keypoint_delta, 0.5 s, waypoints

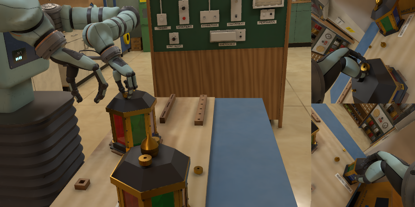R -162 203 610, 0 100 0, 100 0 -6, 28, tips 13 19 104, 18 59 105, 3 59 105. L -113 289 869, 0 100 0, -85 0 53, 8, tips 5 -26 104, 20 -54 106, 6 -38 62. Base. Camera 491, -3 35 94, 100 8 0

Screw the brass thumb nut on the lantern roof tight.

R500500500505500500496500500t500500500i501500500m500500500 L500500500504501498496501502t491500500i508500500m500500500 B500500500
